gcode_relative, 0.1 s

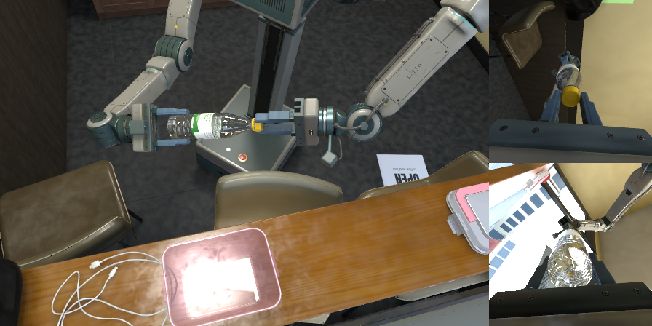R 663 112 1166, -41 87 28, -71 -49 51, 57. L 586 273 1217, 40 -88 -26, 12 -23 97, 31. Camera 1003 436 1836, -44 -20 -87, -52 85 7

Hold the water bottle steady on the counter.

T1 G91 G1 X0.0 Y0.0 Z0.0 A0.0 B0.0 C0.0 S52.2
T2 G91 G1 X0.0 Y0.0 Z0.0 A0.0 B0.0 C0.0 S0.0
